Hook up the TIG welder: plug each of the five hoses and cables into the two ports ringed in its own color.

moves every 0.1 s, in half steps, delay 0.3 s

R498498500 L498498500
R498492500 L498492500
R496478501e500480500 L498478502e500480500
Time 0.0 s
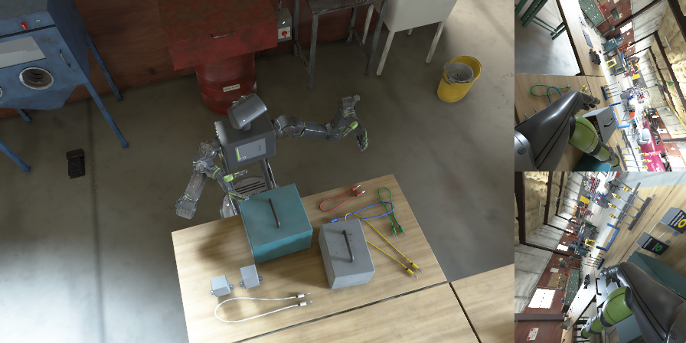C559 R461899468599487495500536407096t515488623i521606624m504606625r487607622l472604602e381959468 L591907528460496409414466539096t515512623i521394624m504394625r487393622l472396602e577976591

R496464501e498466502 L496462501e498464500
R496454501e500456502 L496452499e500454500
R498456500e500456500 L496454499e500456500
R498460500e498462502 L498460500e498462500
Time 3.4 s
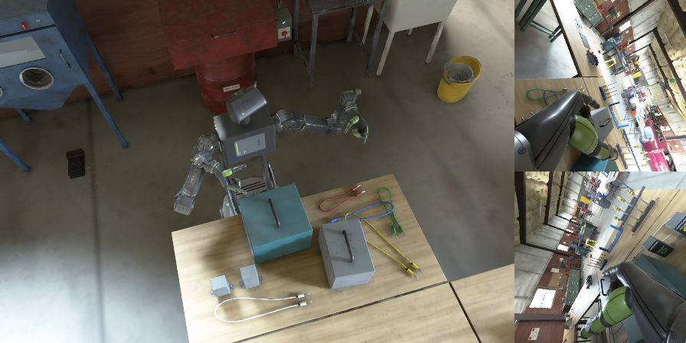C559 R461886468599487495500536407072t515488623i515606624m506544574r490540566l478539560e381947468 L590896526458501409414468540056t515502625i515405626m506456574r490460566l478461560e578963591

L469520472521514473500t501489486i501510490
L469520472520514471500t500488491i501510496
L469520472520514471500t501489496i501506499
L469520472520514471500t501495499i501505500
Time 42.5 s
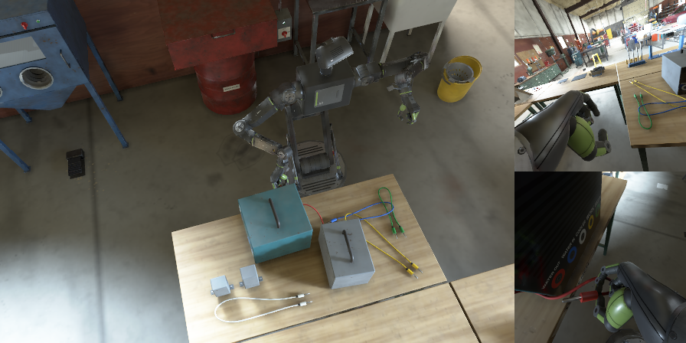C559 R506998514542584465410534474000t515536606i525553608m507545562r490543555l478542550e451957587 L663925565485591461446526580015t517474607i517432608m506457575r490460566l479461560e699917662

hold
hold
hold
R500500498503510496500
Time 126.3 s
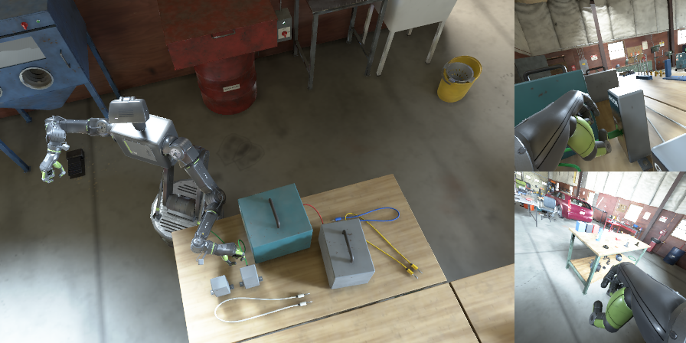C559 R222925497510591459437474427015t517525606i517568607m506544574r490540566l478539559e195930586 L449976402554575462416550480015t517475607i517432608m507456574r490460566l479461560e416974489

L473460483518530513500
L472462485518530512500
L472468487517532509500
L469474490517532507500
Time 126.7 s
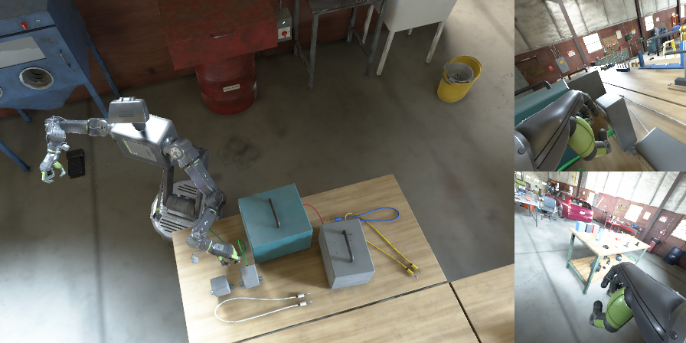C559 R223925497510591459437474427015t517525606i517568607m506544574r490540566l478539559e195930586 L442966397536586465409540505015t517475607i517432608m507456574r490460566l479461560e417968484

L469476492517532507500
L469480494517532507500
L468484496515534505500
L468488498515534505500
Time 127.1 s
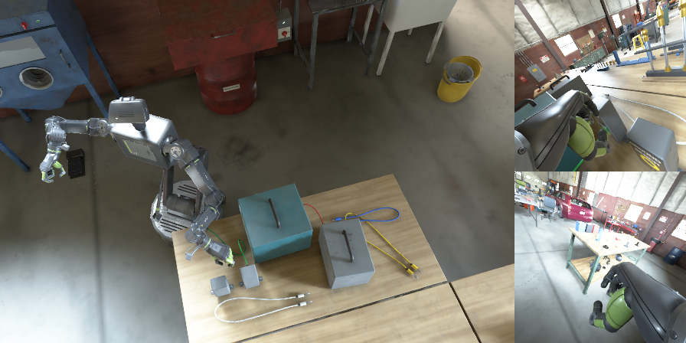C559 R223925497510591459437474427015t517525606i517568607m506544574r490540566l478539559e195930586 L435960394523593470410532531015t517475607i517432608m507456574r490460566l479461560e418963481

L466490498516534503500
L465492500514534503500e507486497
L465496500514534503500
L467500502514534503500
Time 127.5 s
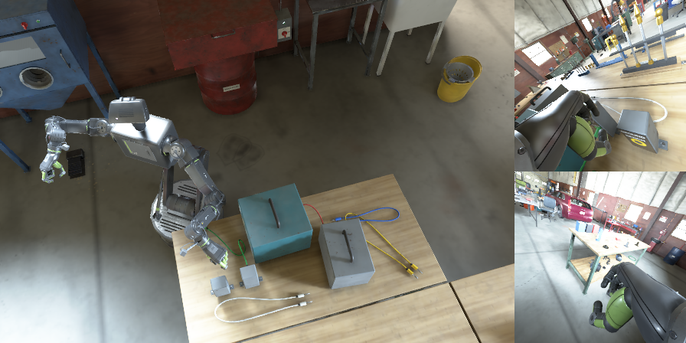C559 R223925497510591459437474427015t517525606i517568607m506544574r490540566l478539559e195930586 L427958393512597478421523556015t517475607i517432608m507456574r490460566l479461560e418961480

L465502504514534503500
L464502506512534502500
L464506506512536500500
L464508506512536500500
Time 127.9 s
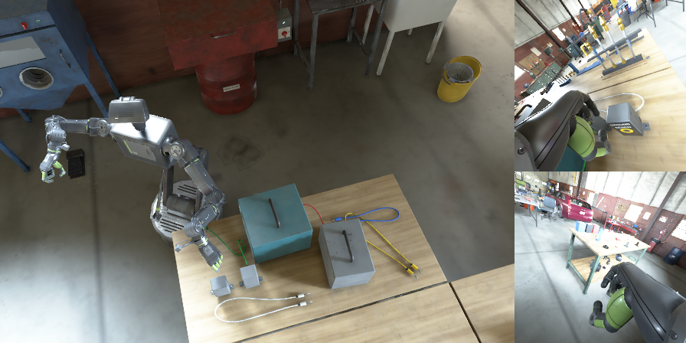C559 R223925497510591459437474427015t517525606i517568607m506544574r490540566l478539559e195930586 L419958393506599486438515577015t517475607i517432608m507456574r490460566l479461560e419958479

L464510508512536502500
L464512508512536502500
L464514509512536502500
L461516511509534504500
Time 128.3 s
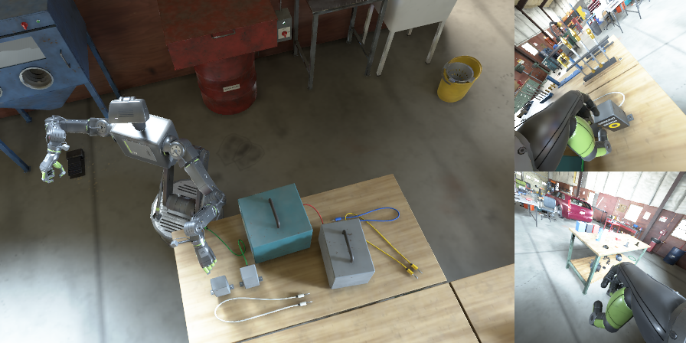C559 R223925497510591459437474427015t517525606i517568607m506544574r490540566l478539559e195930586 L411960394503600494460507592015t517475607i517432608m507456574r490460566l479461560e419958479

L461518511509534504500
L463520511509536504500
L463522513507536503500
L461524515507536503500
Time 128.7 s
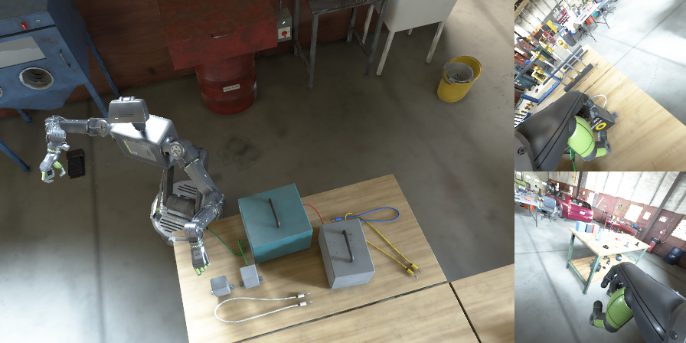C559 R223925497510591459437474427015t517525606i517568607m506544574r490540566l478539559e195930586 L403964396501600502486498599015t517475607i517432608m507456574r490460566l479461560e418958479

L460526517507536505500
L462528517507536505500
L462530517507536507500
L460530519507536507500
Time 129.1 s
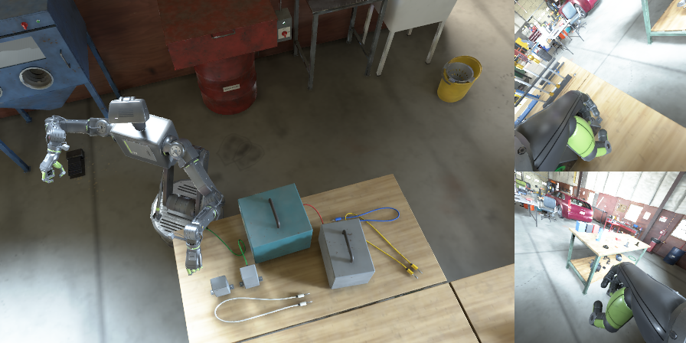C559 R223925497510591459437474427015t517525606i517568607m506544574r490540566l478539559e195930586 L394969398500600508514492599015t517475607i517432608m507456574r490460566l479461560e417960479

L459532521506536509500
L461534523506536509500
L461534525506534511500
L460536527506534513500
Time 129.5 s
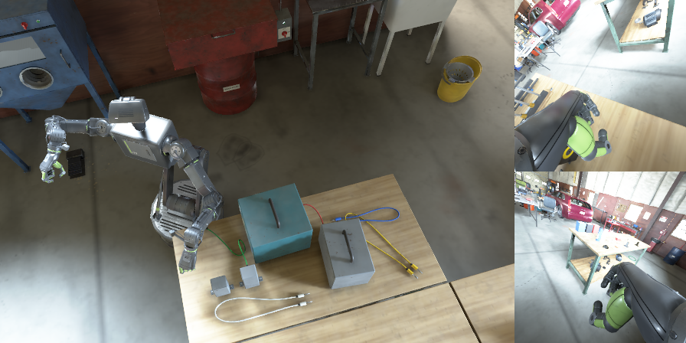C559 R223925497510591459437474427015t517525606i517568607m506544574r490540566l478539559e195930586 L386976402498599514540488591015t517475607i517432608m507456574r490460566l479461560e415963479

L460536529504534513500
L460534529503534515500
L462532528503532515500
L467528526501528514500
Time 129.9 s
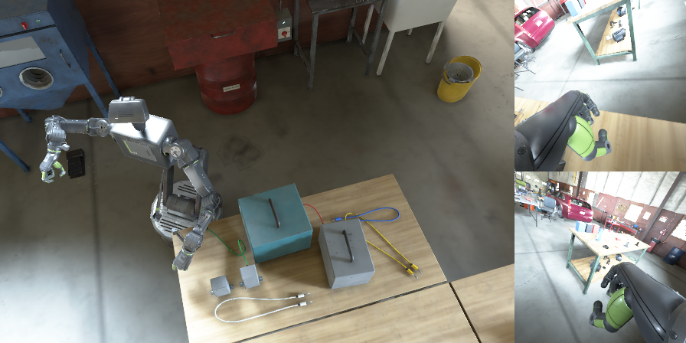C559 R222925497510591459437474427015t517525606i517568607m506544574r490540566l478539559e195930586 L377984407494598519564489576015t517475607i517432608m507456574r490460566l479461560e413967481

L471522523499524514500
L478514518500518512500
L485508514501512508500
L495504507
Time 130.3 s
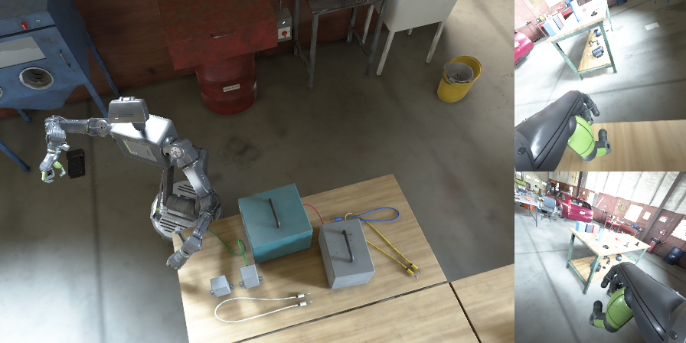C559 R222925497510591459437474427015t517525606i517568607m506544574r490540566l478539559e195930586 L368991413488597522580496559015t517475607i517432608m507456574r490460566l479461560e410971482

hold
hold
L500498502 B499499501
B492497510
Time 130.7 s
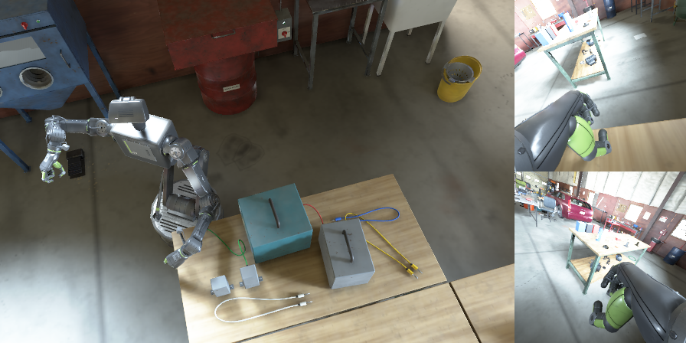C559 R222925497510591459437474427015t517525606i517568607m506544574r490540566l478539559e195930586 L365993415485596523585500553015t517475607i517432608m507456574r490460566l479461560e408973483

B479494527
B466489544
B456485556
B453484560
B455485558
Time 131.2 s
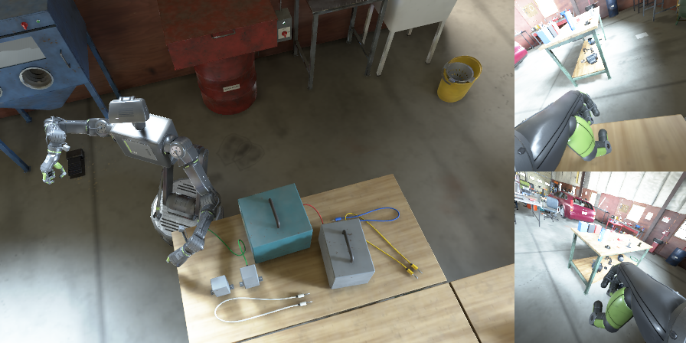C559 R225925495512591460439475425015t517525606i517568607m506544574r490540566l478539559e194930586 L370994419485596523583499556015t517475607i517432608m507456574r490460566l479461560e411973490

B465488546
L496504489 B477492530
hold
hold
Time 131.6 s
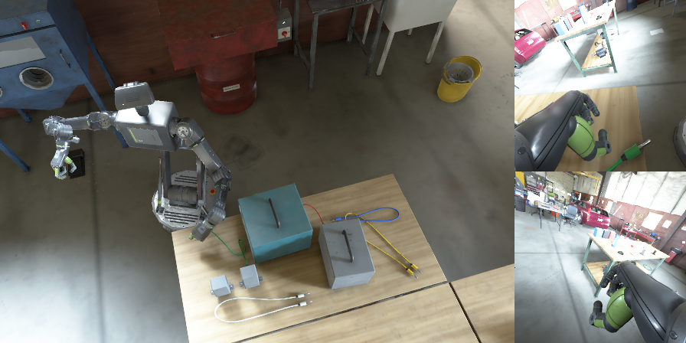C559 R239924503518591462453474416015t517525606i517568607m506544574r490540566l478539559e193930583 L396992452481596519572501570015t517475607i517432608m507456574r490460566l479461560e423973526

hold
L504500501500502500500
hold
hold
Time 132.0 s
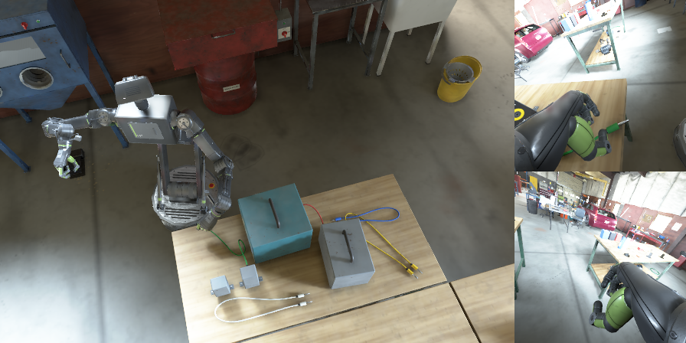C559 R241925503520591463458474413015t517525606i517568607m506544574r490540566l478539559e192930581 L401993460480596518568500574015t517475607i517432608m507456574r490460566l479461560e425973537

hold
hold
hold
hold
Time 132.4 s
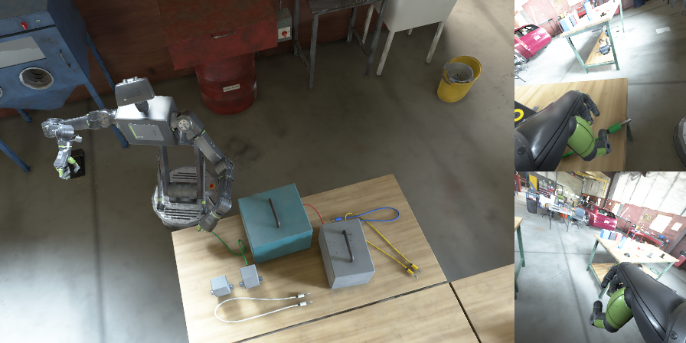C559 R242925502520591463458474413015t517525606i517568607m506544574r490540566l478539559e192930582 L401993460480596518569500573015t517475607i517432608m507456574r490460566l479461560e425973537

L498510502
L495522503
L499528504
L506526503
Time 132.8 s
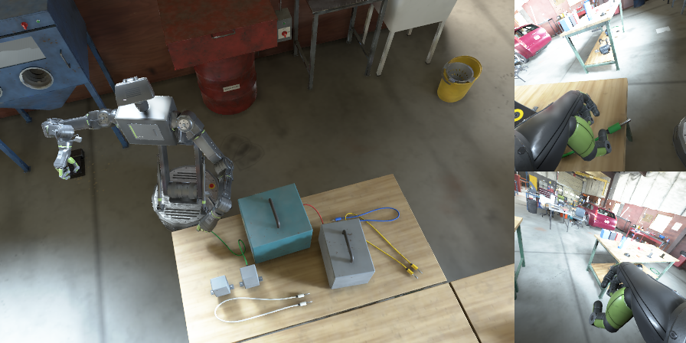C559 R242925502520591463458474413015t517525606i517568607m506544574r490540566l478539559e192930581 L401993460480596519568500573015t517475607i517432608m507456574r490460566l479461560e425973537

hold
L502502502
hold
hold
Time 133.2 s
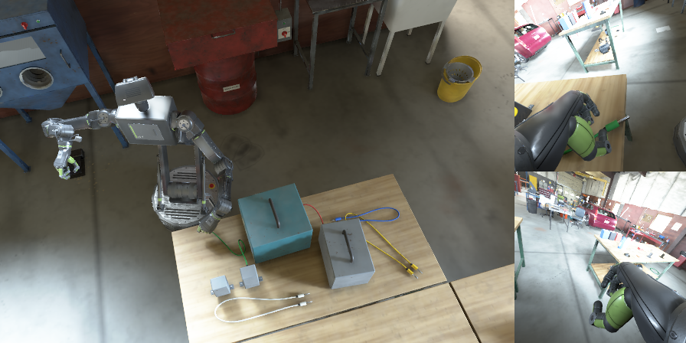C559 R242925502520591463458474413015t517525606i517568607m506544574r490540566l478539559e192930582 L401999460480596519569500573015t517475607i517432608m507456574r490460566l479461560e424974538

hold
L500516500500498500500
L500534498
L500542498502498500500
L502540500
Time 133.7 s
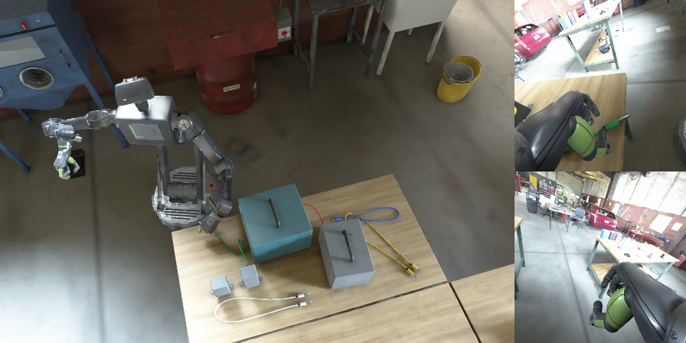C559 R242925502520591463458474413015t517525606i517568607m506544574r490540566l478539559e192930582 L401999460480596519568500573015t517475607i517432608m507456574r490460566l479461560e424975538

L502528502
L500514502
hold
hold
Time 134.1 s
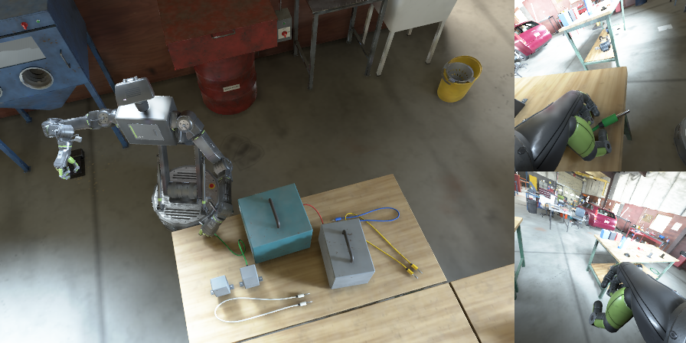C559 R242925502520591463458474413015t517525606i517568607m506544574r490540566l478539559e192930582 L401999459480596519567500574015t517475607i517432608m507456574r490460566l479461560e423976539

Lt500499500
hold
Lt499499500
hold
Lt500495500i501505500
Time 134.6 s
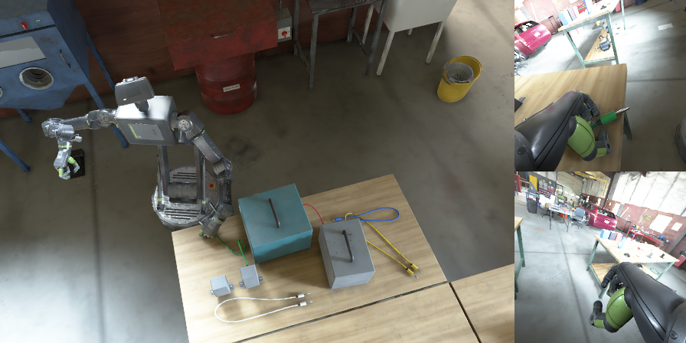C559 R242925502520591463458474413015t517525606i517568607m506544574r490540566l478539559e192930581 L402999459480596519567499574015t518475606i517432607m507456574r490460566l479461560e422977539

L500502502
Li500505500
Li500505500
hold
Lt500498500i501505500
Lt500497500i501504500
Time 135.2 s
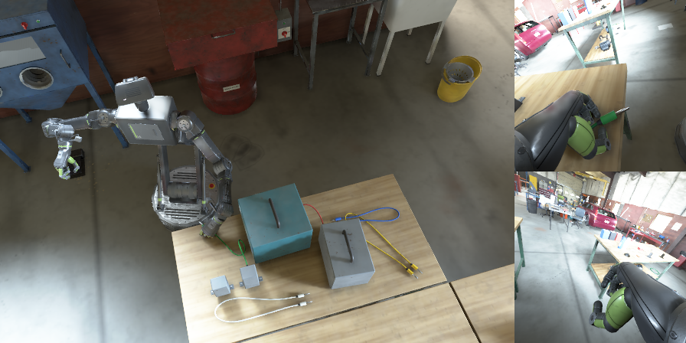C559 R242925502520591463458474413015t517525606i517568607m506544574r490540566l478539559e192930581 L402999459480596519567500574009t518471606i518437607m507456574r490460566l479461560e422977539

Lt499496500i500504500
Lt499496501i500504501
Lt499496501i500504501
Lt500498499i500502499
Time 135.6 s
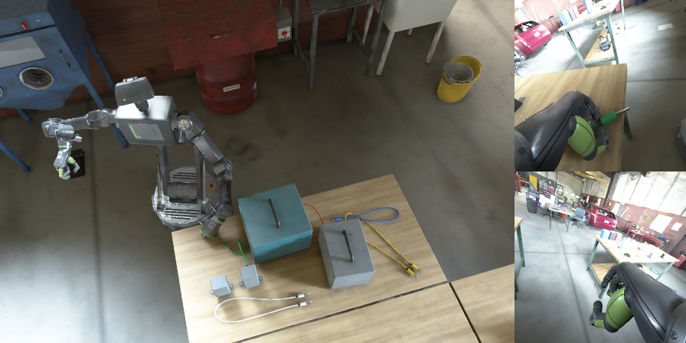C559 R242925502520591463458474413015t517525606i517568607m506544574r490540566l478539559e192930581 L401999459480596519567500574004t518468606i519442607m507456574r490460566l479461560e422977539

Lt501491495i502508494m500500497r500500497l500500498
Lt502485490i503514489l501500497
Lt502482490i504517489m500500497r500500497
Lt502485492i503514492m500500497r500500497l501499497
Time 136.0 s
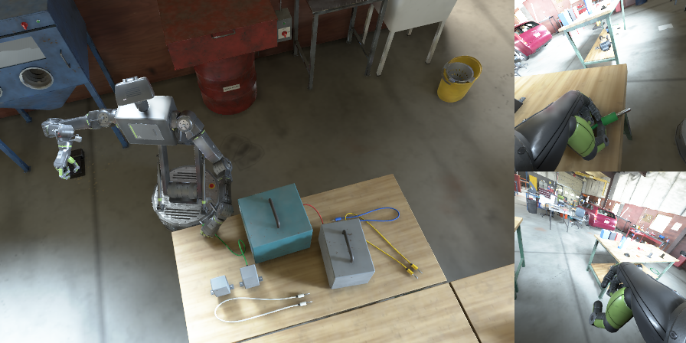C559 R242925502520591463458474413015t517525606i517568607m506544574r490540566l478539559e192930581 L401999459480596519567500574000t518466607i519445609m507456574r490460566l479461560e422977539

Lt501488494i502512494m500500497r500500497
Lt502486493i503513493m500500497r500500497l500500498
Lt502483491i503515491m500500497r500500497l500500498
Li504516490m500500497l500500498
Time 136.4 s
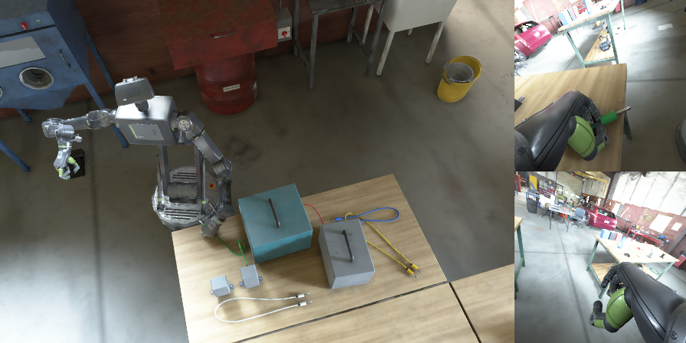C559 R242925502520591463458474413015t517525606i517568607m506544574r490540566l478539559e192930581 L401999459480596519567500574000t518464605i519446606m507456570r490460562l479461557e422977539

Lm500500497r500499498l500499498
Lt502483490m500500497r500499498l500499498
L500496502m500499498
L499478504
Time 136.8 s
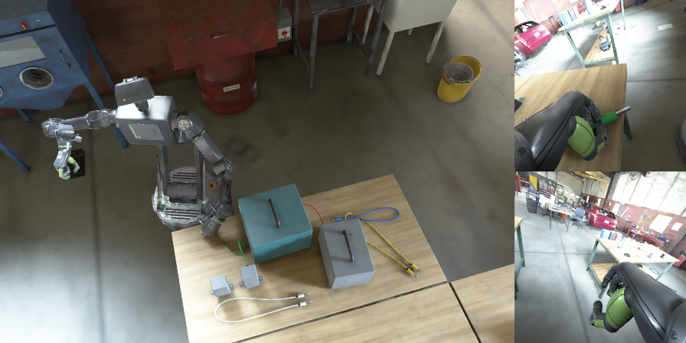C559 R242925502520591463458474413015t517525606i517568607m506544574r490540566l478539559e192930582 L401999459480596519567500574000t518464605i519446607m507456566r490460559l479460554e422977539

L501452508500496500500t502484492i503515491m500499499r500499499l500499499
L500426524500490502500t501488494i502511494
L497412546500484502500t501492496i502508496m500500499l500499499
L495416568499476504500t501491496i502509495r499499499
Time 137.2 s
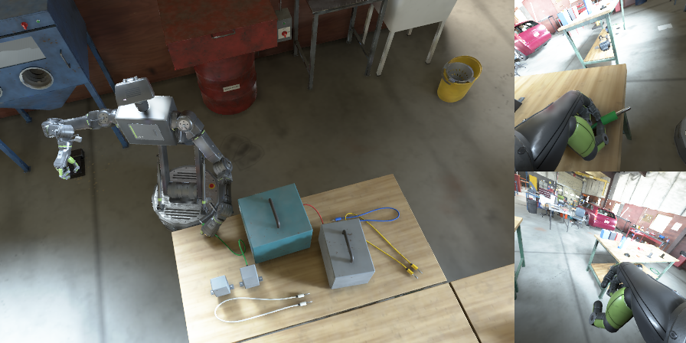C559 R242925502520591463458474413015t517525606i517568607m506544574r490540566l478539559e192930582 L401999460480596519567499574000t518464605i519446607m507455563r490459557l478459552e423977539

L495430580499468504500t501489494i501511493r499498499
L498444579499466504500t502487493i498512492e519520573
L503456570499464504500t503485492i498513491e510520567
L509470559501462504500t503484491i502516489e503520562
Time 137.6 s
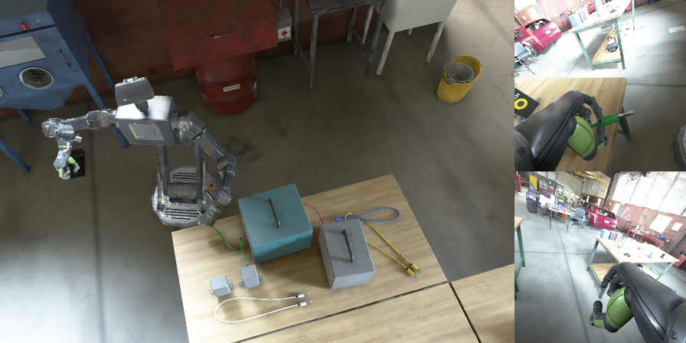C559 R242925502520591463458474413015t517525606i517568607m506544574r490540566l478539559e192930582 L400992468476596516558501581000t517464606i523446608m507455562r490458556l478458551e429977547

L516480548501464504500t504482490i503517488
L522486537499464504500
L523490531499464504500
L525492527499464504500t503486493i502513492
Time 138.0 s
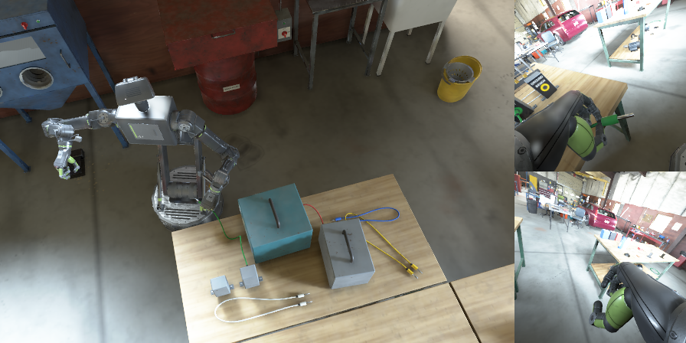C559 R242925502520591463458474413015t517525606i517568607m506544574r490540566l478539559e192930581 L400982483471595508534503594000t516464605i519446608m507455562r490457555l478458551e431981562

L526496523497464504500t503491496i502509495
L527498519498464502500t503492497
L529500518498462502500
L530500516498462502500i494506496
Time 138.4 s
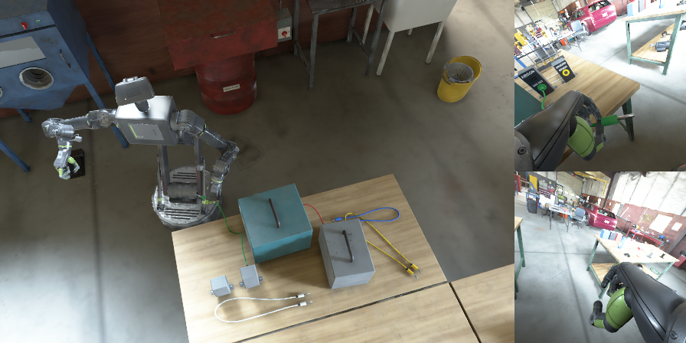C559 R242925502520591463458474413015t517525606i517568607m506544574r490540566l478539559e192930581 L405980490467594498507505600000t516463605i519446608m507455562r490457555l478458551e429985573

L528502513498464502500
L530504514498464502500i497508495
L530504512498464502500
L530504512498464502500
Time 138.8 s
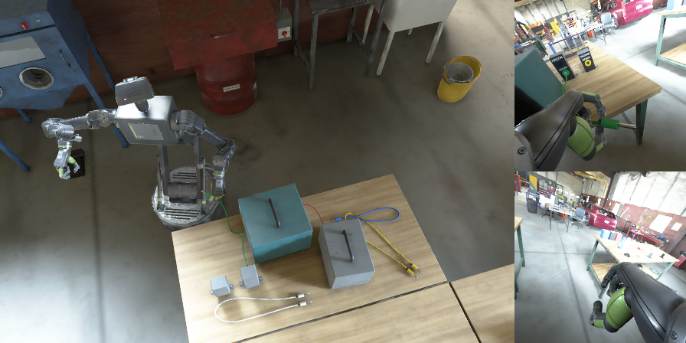C559 R242925502520591463458474413015t517525606i517568607m506544574r490540566l478539559e192930581 L411980493467594486479507598000t515463605i524446608m507455562r490457555l478458551e425988580

L530506512498462500500
L530508512498462500500
L528506511496464499500
L531506510496464499500
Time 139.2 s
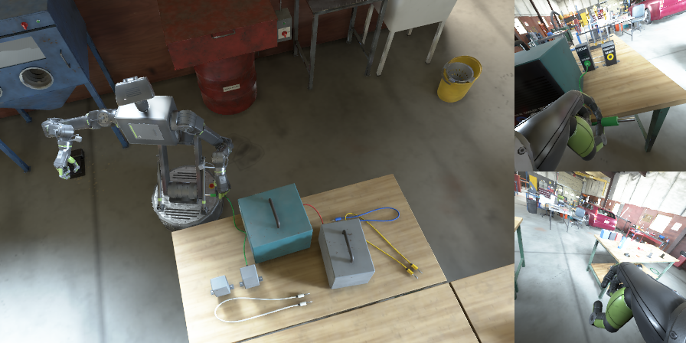C559 R242925502520591463458474413015t517525606i517568607m506544574r490540566l478539559e192930581 L417981495471593476453508588000t515463606i520446609m507455562r490457555l478458551e420991584

L531508510496462499500
L529510509496462499500
L529510509496464499500
L531510508498464500500
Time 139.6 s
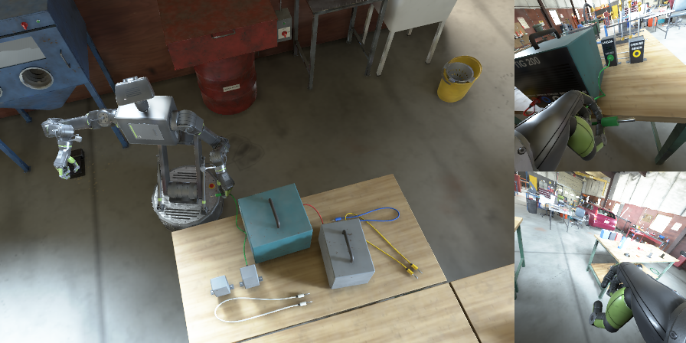C559 R242925503520591463458474413015t517525606i517568607m506544574r490540566l478539559e192930581 L424983497479592467431510572000t515463606i521446609m507455562r490457555l478458551e415994587

L531510508498464500500
L531512508496462499500
L531514508496462497500
L531514508498464498500
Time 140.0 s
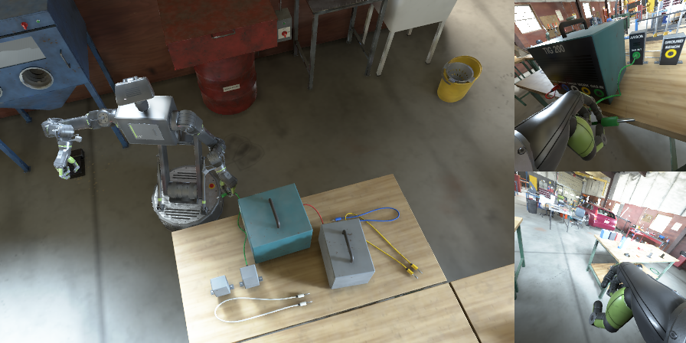C559 R242925503520591463458474413015t517525606i517568607m506544574r490540566l478539559e192930581 L431985499489591460414512550000t515463606i521446609m507455562r490457555l478458551e409997587

L529516505498464498500
L530516504498462498500
L532516504496462497500
L530516502496464497500e493502480
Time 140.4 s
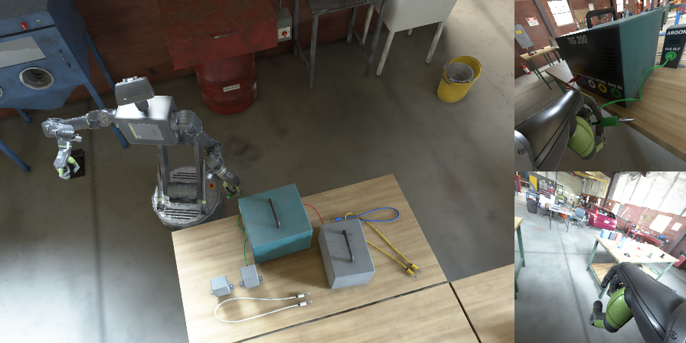C559 R242925503520591463458474413015t517525606i517568607m506544574r490540566l478539559e192930581 L438988500502590456404514524000t515463606i521446609m507455562r490457555l478458551e402999585

L529518497498464498500e508498479
L526518493499468496500e514496478
L522516490499472496500e507498475
L517514485500480498500
